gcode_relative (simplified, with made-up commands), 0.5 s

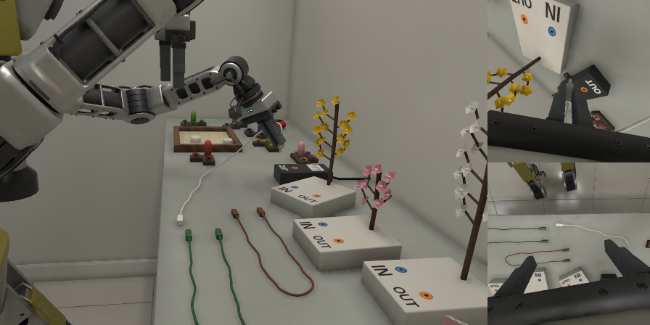R 335 66 298, 0 0 -100, 0 100 0, 110. L 629 157 134, 55 -18 -82, -27 89 -37, 11. Base. Camera 152 -779 385, 36 89 -29, 93 -37 4

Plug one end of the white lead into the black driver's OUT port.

T2 G91 G1 X59.9 Y38.2 Z-16.7 A22.3 B-9.0 C-10.5 S0.0
